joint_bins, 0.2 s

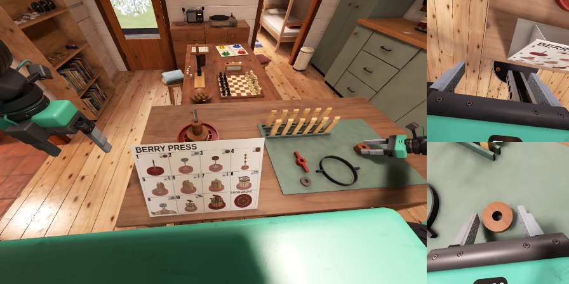R joints 51 79 -80 38 -22 73 -106, 485 -795 43, 52 49 -70, 69 -73 0, 67. L joints 110 72 -80 137 -64 104 -110, 350 297 337, 0 0 -100, 1 -100 0, 110. Torso joints 632. Base. Camera 129 -8 616, 61 -5 -79, -8 -100 0

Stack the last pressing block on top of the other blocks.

126 126 128 127 129 126 127 154 128 128 128 128 128 128 128 255 128 128 128 128
